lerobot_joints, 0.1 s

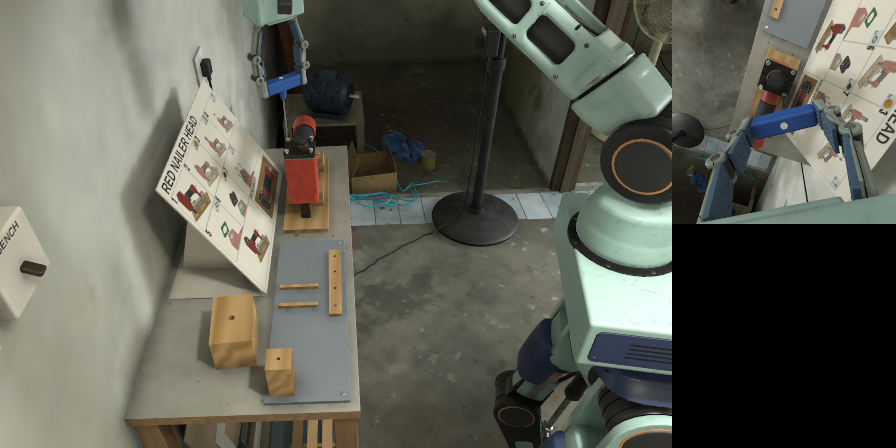R joints 32 52 9 44 -7 85 -163, 605 -315 329, 0 0 -100, 68 74 0, 75. Torso joints 437. Base. Camera 293 633 783, 17 -75 -64, -98 -19 -4
{"j1.pos": 32.0, "j2.pos": 51.9, "j3.pos": 8.9, "j4.pos": 43.8, "j5.pos": -7.3, "j6.pos": 84.7, "j7.pos": -163.3, "grip.pos": 54, "t1.pos": 437.3, "forward.pos": 0.0, "left.pos": 0.0, "turn_left.pos": 0.0}

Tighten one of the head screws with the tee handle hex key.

{"j1.pos": 32.1, "j2.pos": 51.9, "j3.pos": 8.9, "j4.pos": 44.4, "j5.pos": -7.2, "j6.pos": 84.1, "j7.pos": -163.2, "grip.pos": 47, "t1.pos": 437.3, "forward.pos": 0.0, "left.pos": -0.1, "turn_left.pos": 0.0}
